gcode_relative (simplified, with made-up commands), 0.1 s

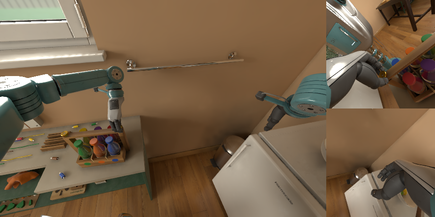R 468 -336 291, 0 0 -100, 77 -64 0, 40, tips 15 20 124, 21 74 126, 4 74 125. L 441 256 201, -1 0 -100, 95 32 -1, 18, tips 15 -30 124, 21 -64 125, 4 -62 125. Base. Camera 126 11 643, 72 10 -69, 14 -99 0

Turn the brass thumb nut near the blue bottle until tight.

T1 G91 G1 X0.0 Y0.0 Z0.0 A0.0 B0.0 C0.0 S40.0
T2 G91 G1 X0.4 Y-0.3 Z-0.1 A0.0 B-0.2 C1.1 S4.6
T2 M100 (thumb) -1.0 7.5 1.9
T2 M100 (index) -0.3 -4.5 1.5
T2 M100 (middle) -0.7 -2.1 0.9
